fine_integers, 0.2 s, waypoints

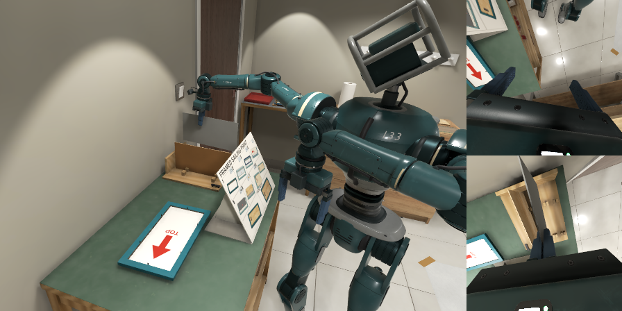R 115 -780 261, 5 -8 -100, -91 -42 -1, 1. L 351 -31 310, 0 0 -100, 0 100 0, 110. Base. Camera 891 263 744, -62 -64 -45, -74 67 6
11476,-78040,26113,26089,-16589,1300,73,35097,-3064,30988,-5,31415,10,11000,0,0,0

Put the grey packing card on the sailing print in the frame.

13787,-75836,30013,25165,-18092,1222,0,35093,-3056,30963,-4,31414,-2,11000,3,3,1
